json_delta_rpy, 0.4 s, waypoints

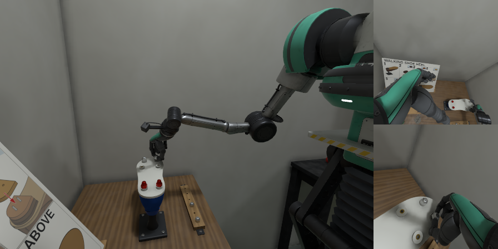R 468 -442 170, 0 1 -100, 40 -92 -1, 5, tips 18 32 106, 19 61 107, 6 44 71, -10 40 63, -21 39 57. L 498 30 646, -4 -73 -68, -93 -23 29, 96, tips 15 12 123, 21 -106 124, 4 -106 125, -13 -107 122, -28 -104 102. Base. Camera 514 262 494, -23 -94 -24, -97 23 2

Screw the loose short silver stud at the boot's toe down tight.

{"right": {"position": {"x": 1.2, "y": 3.0, "z": 0.8}, "rotation": {"roll": -0.6, "pitch": 0.0, "yaw": -51.9}, "grip": 0.00, "thumb": {"thumb_x": -0.3, "thumb_y": 7.0, "thumb_z": -3.0}, "index": {"index_x": 0.6, "index_y": -7.7, "index_z": -3.9}, "middle": {"middle_x": 0.2, "middle_y": 0.1, "middle_z": -4.9}, "ring": {"ring_x": 0.0, "ring_y": 0.1, "ring_z": -4.8}, "little": {"little_x": 0.1, "little_y": 0.8, "little_z": -3.7}}, "left": {"position": {"x": 0.0, "y": 0.1, "z": 0.0}}, "base": {"forward": 0.0, "left": 0.1, "turn_left": 0.0}}
